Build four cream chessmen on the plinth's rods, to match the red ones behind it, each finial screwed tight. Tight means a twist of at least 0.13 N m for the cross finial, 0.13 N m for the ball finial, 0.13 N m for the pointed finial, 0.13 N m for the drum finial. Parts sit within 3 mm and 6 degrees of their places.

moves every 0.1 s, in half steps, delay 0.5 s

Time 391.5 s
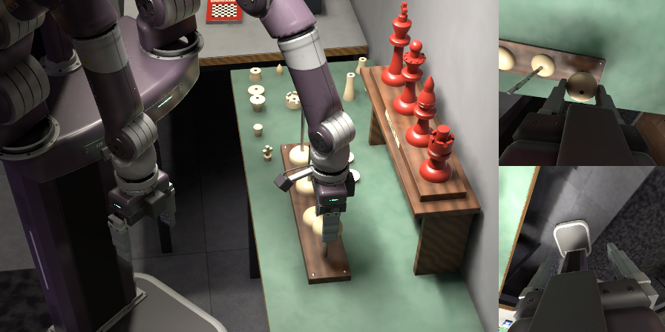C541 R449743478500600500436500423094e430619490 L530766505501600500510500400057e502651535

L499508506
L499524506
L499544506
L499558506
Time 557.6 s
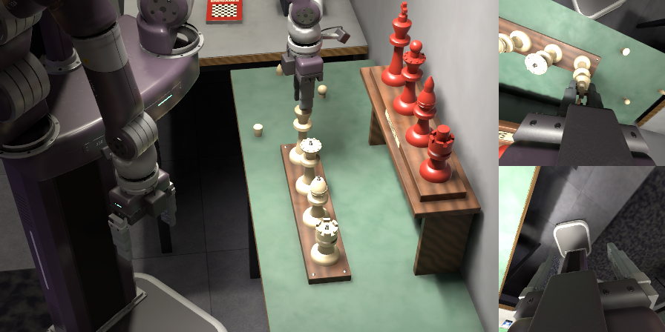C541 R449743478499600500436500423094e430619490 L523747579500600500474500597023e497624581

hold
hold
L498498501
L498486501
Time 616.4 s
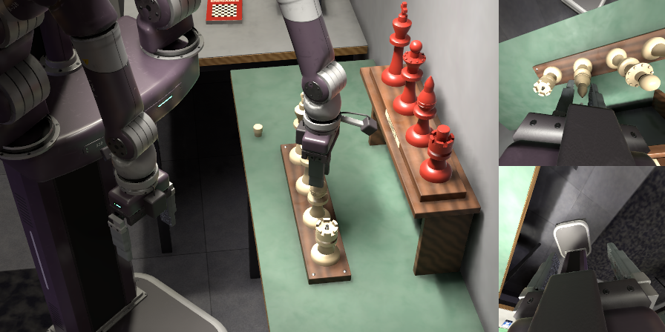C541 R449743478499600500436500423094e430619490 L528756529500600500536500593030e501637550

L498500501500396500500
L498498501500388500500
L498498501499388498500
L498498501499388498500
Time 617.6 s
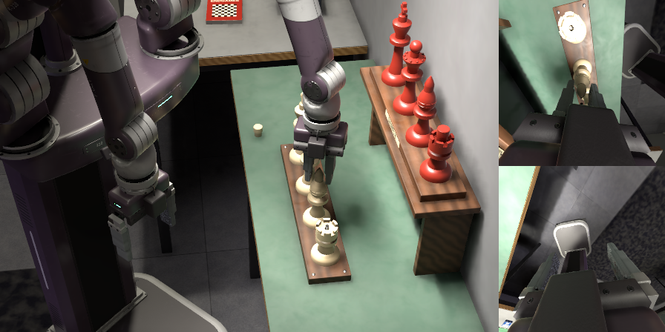C541 R449743478499600500436500423094e430619490 L528756529500600500401500517030e501637550

L498498501500386500500
L498498501500388500500
L498498501498388501500
L498498501498386501500
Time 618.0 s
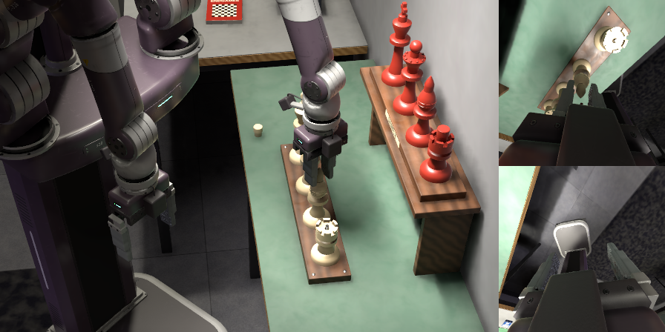C541 R449743478499600500436500423094e430619490 L528756529500600500422500437030e501637550

L498500501500386500500
L498500501500388500500
L497498500499388498500
L497498500499388498500
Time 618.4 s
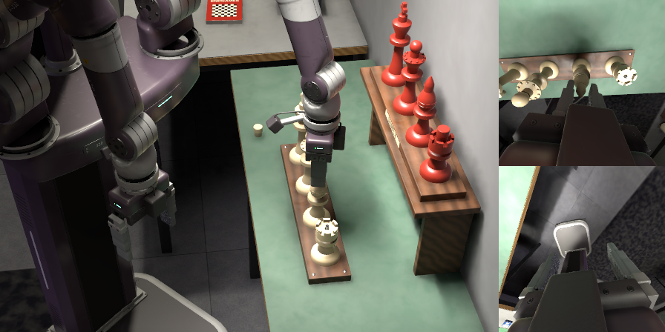C541 R449743478499600500436500423094e430619490 L528756529500600500496500400030e501637550

L498498501498390501500
L498498501498408501500
L498498501500430500470
L498498501500460500500
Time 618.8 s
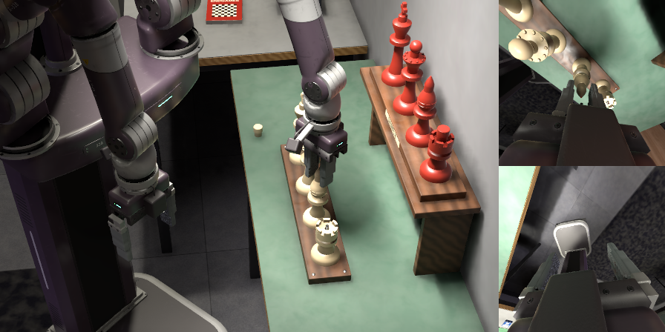C541 R449743478499600500436500423094e430619490 L528756529500600500573500431030e501638550

L498498501500486500500
hold
hold
hold
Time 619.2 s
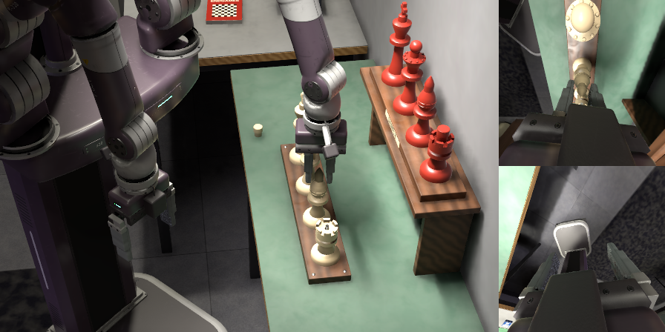C541 R449743478499600500436500423094e430619490 L528756529500600500600500504017e501637550

hold
hold
L497498502
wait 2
L497498502500528500500
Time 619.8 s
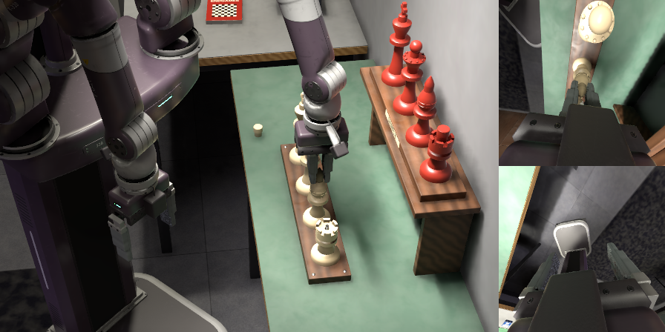C541 R449743478499600500436500423094e430619490 L528756529500600500599500511017e501638550

L497498502500560500500
L497498502502586499500
L497498502502604499500
L497498502500610500500
L498498501500612500500
L498498501500614500500
L498498501502614499500
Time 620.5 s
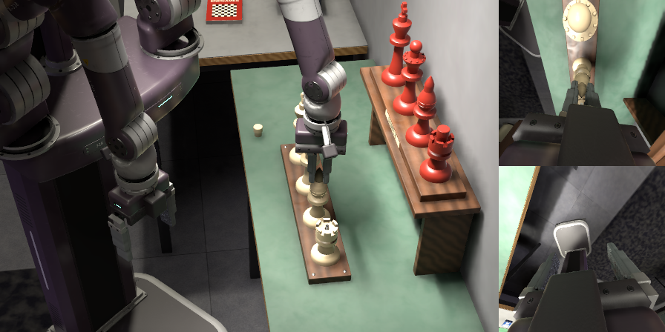C541 R449743478499600500436500423094e430619490 L528756529500600500598500481017e501637550

L498498501502612499500
L498498501500612500500
L498498501500610500500
L500498500502612499500
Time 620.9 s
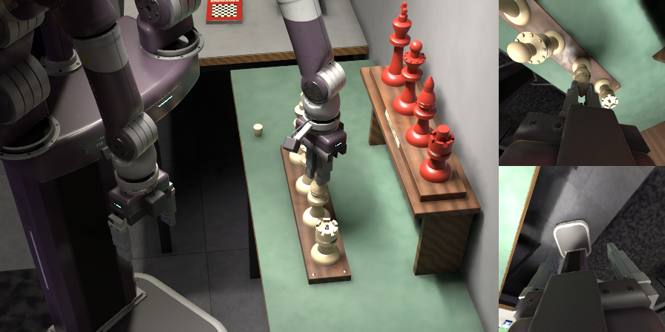C541 R449743478499600500436500423094e430619490 L528756530500600500552500415017e501637550

L500498500502614499500
L499498498502614499500
L499498498502612499500
L499498498499610498500
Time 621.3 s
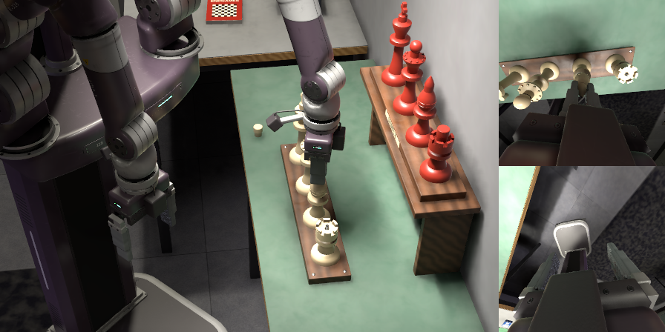C541 R449743478499600500436500423094e430619490 L528756530500600500470500404017e501637550

L499498498499614498500
L497498500502614499500
L496498498502612499500
L496498498500614500500
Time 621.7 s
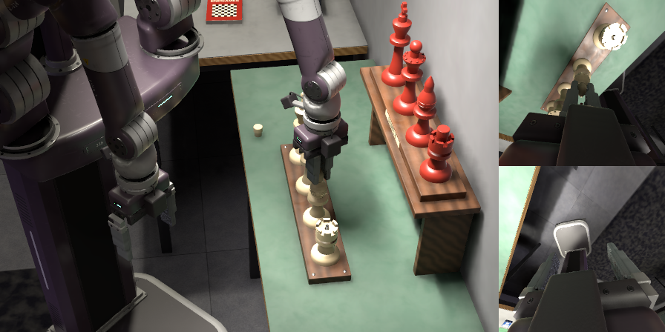C541 R449742478499600500436500423094e430619490 L528756530500600500409500459017e501637550

L496498498500614500500
L496498498499612498500
L494498499499612498500
L494498499500608500500
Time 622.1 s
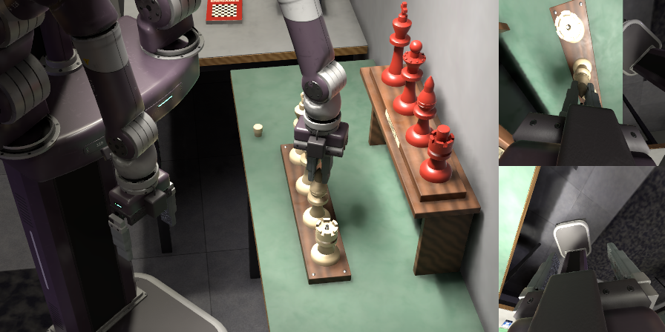C541 R449743478499600500436500423094e430619490 L528756530500600501409500541017e501637550

L494498499500592500500
L496498501500572500513
L496498501500542500500
hold
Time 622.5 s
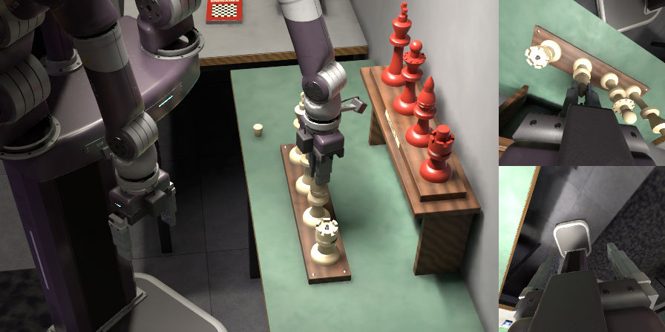C541 R449742478499600500436500423094e430619490 L528756530500600500471500596017e501637550

hold
L498498501500494500500
L498498501500472500500
L498498501500444500500
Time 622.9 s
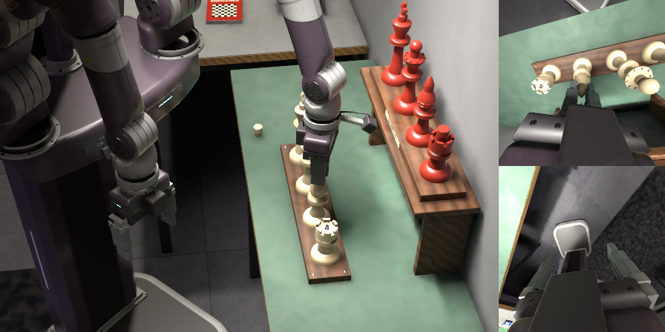C541 R449743478499600500436500423094e430619490 L528756530500600500533500594030e501637550

L498500501500416500500
L498500501500398500500
L497498500500390500500
L497498500500388500500
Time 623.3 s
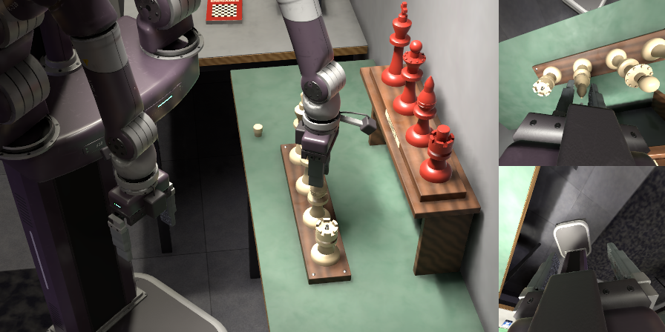C541 R449743478499600500436500423094e430619490 L528756530500600500532500595030e501637550

L498498501498388501500
L498498501498388501500
L498498501500388500500
L498498501500388500500
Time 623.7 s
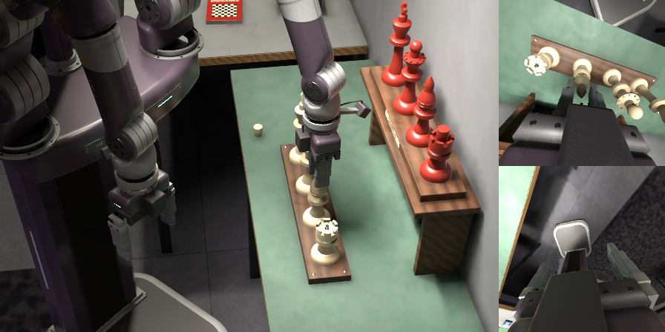C541 R449743478499600500436500423094e430619490 L528756530500600500467500594030e501638550

L498498501500388500500
L498498501500388500500
L498498501498388501500
L498498501498388501500
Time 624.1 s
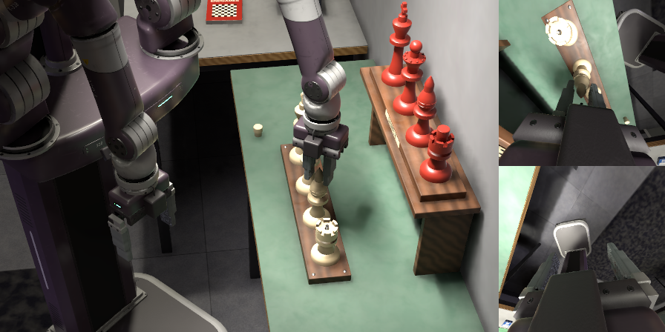C541 R449743478499600500436500423094e430619490 L528756530500600500408500538030e501637550

L498500501500388500500
L497500500500388500500
L497498500498390501500
L498498501498390501500
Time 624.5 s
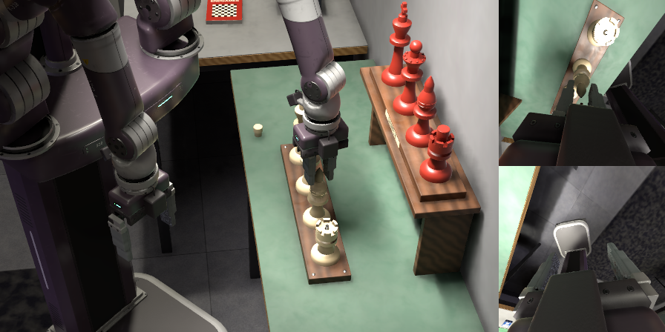C541 R449743478499600500436500423094e430619490 L528756530500600500410500456030e501637550

L498498501500388500500
L498498501500386500500
L498498501499388498500
L498498501499390498500
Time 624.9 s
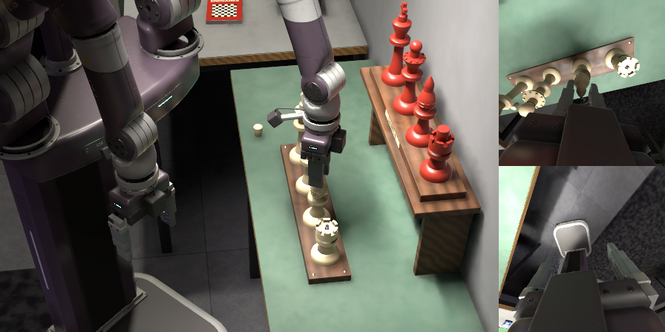C541 R449743478499600500436500423094e430619490 L528756530500600500473500404030e501638550

L498498501498388501500
L498498501498392501500
L498498501500408500500
L498498501500430500470
